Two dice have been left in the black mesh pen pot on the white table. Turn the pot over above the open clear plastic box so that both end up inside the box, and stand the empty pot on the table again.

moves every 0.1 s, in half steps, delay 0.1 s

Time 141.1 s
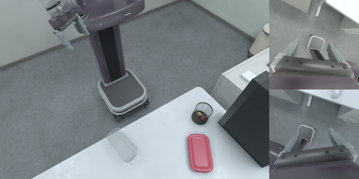C554 R434616402532594489449507415094e416517460 L557610494502596470424482438094e500516512

hold
R500502500 L500502500
R500508500e500510500 L500508500e500510500
R500518500e500522502 L500518500e498522500
R500528500e500532502 L498528500e498532500
R498538500e500538500 L500536500e500538500
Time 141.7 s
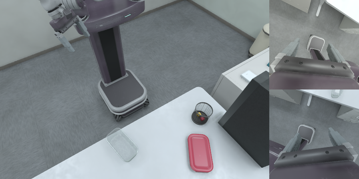C554 R434620402532594489449507415094e416520460 L557614494502596470424482438094e500520512

R498546500e501542496 L500546500e502542500
R500554500e499544492 L500554500e506544499
R500550500e501544494 L498550500e506544501
R500544500e500544500 L498544500e500542500
R500540500e500542502 L500540502e498542500
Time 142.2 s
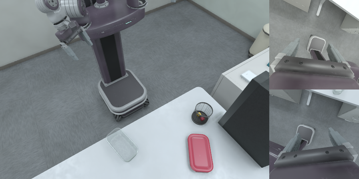C554 R434633402532594489449507415094e416532459 L557627494502596470424482438094e501531512

R500540502e500542500 L500540502e500542500
R498538500e500540502 L500538500e500542500
R498540500e500542500 L500540498e500542500
R500540500e500542502 L500540500e498542500
R500542500e500544500 L500542500e500542500
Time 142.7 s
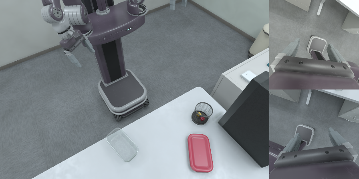C554 R434644402532594489449507415094e416543459 L557638494502596470424482438094e502542512

R500544500e500544498 L500544500e500542500
R500542500e500542500 L498540500e498542500
R500540500e500542500 L498540500e498542500
R498540500e500542500 L500542500e500542500
R498542500e500542500 L500542500e500542500
